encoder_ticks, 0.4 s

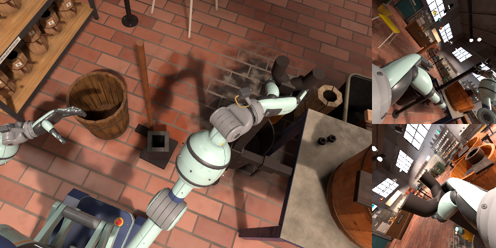R joints 110 17 -6 36 -22 -62 102, 747 -497 1173, 100 -1 -9, -1 -100 -3, 24, tips 8 29 121, 17 78 124, 4 57 123, -13 67 121. L joints 35 41 -15 128 72 -40 90, 494 88 849, -1 -100 8, -100 1 -3, 96, tips 15 12 123, 21 -106 124, 4 -106 125, -13 -107 122. Torso joints 14. Camera 291 -354 1719, 39 8 -92, 36 -93 7
3299,2241,1977,2460,1795,1342,3204,24,8,29,121,17,78,124,4,57,123,-13,67,121,2450,2515,1873,3506,2873,1595,3070,96,15,12,123,21,-106,124,4,-106,125,-13,-107,122,14

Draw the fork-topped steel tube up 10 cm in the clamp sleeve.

3299,2240,1979,2473,1805,1328,3182,8,17,55,112,20,61,123,4,51,121,-13,63,120,2447,2517,1876,3509,2875,1596,3069,96,15,12,123,21,-106,124,4,-106,125,-13,-107,122,15
